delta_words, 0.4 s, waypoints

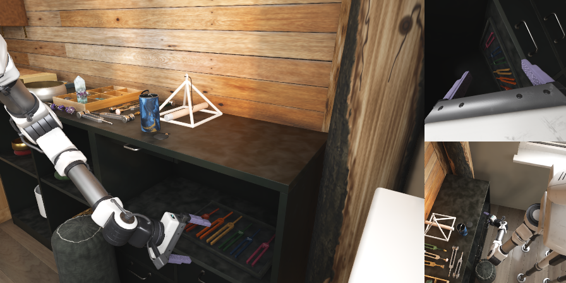R -40 560 654, 77 51 38, -45 86 -23, 110. Camera 1118, 0 37 93, 100 -1 0

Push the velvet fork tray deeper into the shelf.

done
